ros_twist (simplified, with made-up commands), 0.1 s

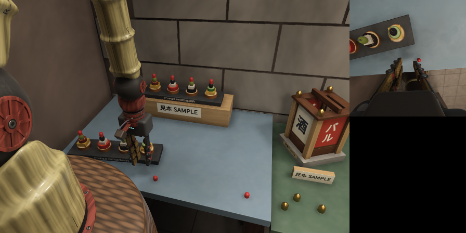R 444 73 82, 0 1 -100, 1 -100 -1, 33. Base. Camera -76 -282 685, 75 32 -58, 36 -93 -5

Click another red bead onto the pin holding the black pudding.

twist: {linear: {x: -0.017, y: -0.115, z: -0.072}, angular: {x: 0.00, y: 0.00, z: 0.00}}
gripper: {position: 0.033}
cmd_vel: {linear: {x: 0.000, y: 0.000}, angular: {z: 0.00}}
